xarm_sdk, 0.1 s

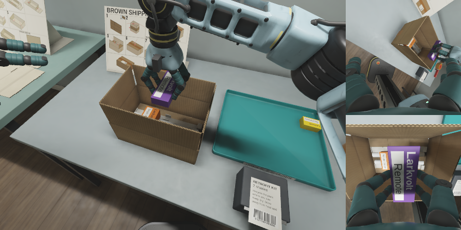R 465 19 240, 0 0 -100, -33 -94 0, 43, tips 19 -29 130, 19 30 131, -19 30 131, -19 -29 131. L 371 301 330, 33 -47 -82, 28 -78 56, 112, tips 19 87 118, 19 -86 119, -19 -88 118, -19 88 118. Base. Head 0 52. Camera 128 1 547, 62 0 -79, 0 -100 0
right.set_servo_cartesian([464.8, 19.4, 239.5, 179.8, 0.0, -19.4])
right.set_gripper_position(325)
right.move_thumb(18.8, -28.6, 130.3)
right.move_index(18.6, 30.3, 131.1)
right.move_middle(-18.6, 30.0, 131.1)
right.move_ring(-18.6, -28.9, 131.0)
left.set_servo_cartesian([371.3, 301.1, 330.3, 145.8, -7.2, 24.7])
left.set_gripper_position(850)
left.move_thumb(18.5, 86.8, 118.3)
left.move_index(18.6, -86.4, 118.5)
left.move_middle(-18.6, -87.7, 118.1)
left.move_ring(-18.6, 87.7, 118.1)
base.move(0.0, 0.0, 0.0)
head.move(-0.1, 51.7)

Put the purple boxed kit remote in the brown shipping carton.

right.set_servo_cartesian([464.9, 20.7, 221.0, 179.8, -0.1, -19.4])
right.set_gripper_position(215)
right.move_thumb(18.8, -8.0, 124.0)
right.move_index(18.6, -2.2, 119.4)
right.move_middle(-18.6, -2.5, 119.3)
right.move_ring(-18.6, 2.9, 119.4)
left.set_servo_cartesian([371.4, 301.6, 330.0, 145.8, -7.2, 24.7])
left.move_thumb(18.5, 87.4, 117.8)
left.move_index(18.6, -88.0, 118.2)
left.move_middle(-18.6, -88.0, 117.9)
left.move_ring(-18.6, 88.0, 117.9)
base.move(0.1, 0.2, 0.0)
